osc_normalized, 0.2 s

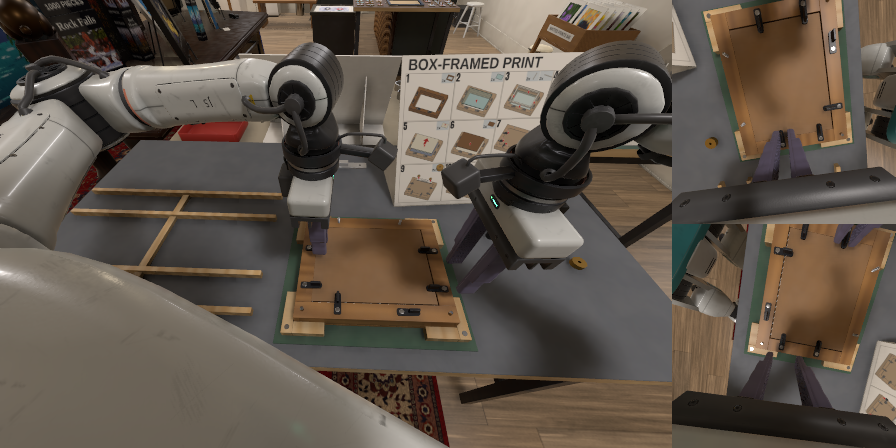R 393 -58 82, 0 0 -100, 89 45 0, 40. L 357 171 63, 0 0 -100, -93 -38 0, 14. Base. Camera 139 34 420, 58 28 -77, 44 -90 0

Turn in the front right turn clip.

[0.191, -0.242, 0.011, 0.001, -0.001, -0.011, 0.33, -0.040, -0.204, 0.047, -0.002, 0.000, 0.007, 0.78, 0.000, 0.000, 0.000]
